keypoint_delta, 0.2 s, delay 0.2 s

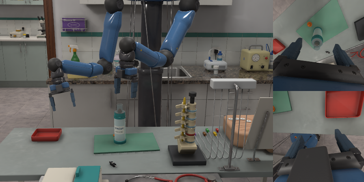R -375 507 1461, 22 94 -26, -97 18 -19, 94. L -50 390 1324, -4 100 -4, 76 0 -64, 92. Base. Camera 634, 0 28 96, 100 -1 0

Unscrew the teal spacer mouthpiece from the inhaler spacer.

R574528476546446480574457412 L489505488442500478574501544 B500500500
